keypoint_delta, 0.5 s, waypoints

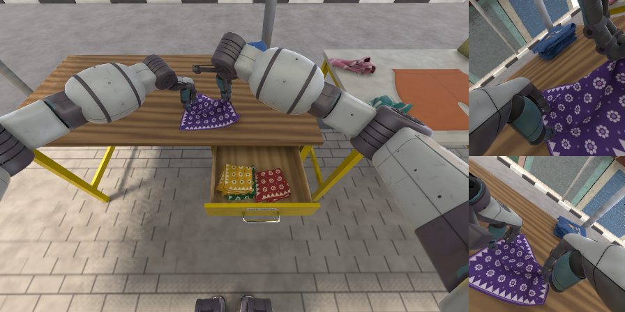R -37 484 620, 0 100 -1, -4 1 100, 0, tips 21 57 150, 29 68 153, 5 69 153. L -207 570 677, 0 100 -1, -19 -1 -98, 31, tips 21 -32 153, 30 -84 154, 6 -84 155. Base. Head 0 56. Camera 1409, 0 83 56, 100 0 0

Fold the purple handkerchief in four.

R500500500t503514493i500487494m501495498 L502515498500500507497500498t500500500i500500500m499500500 B500500500 E500500
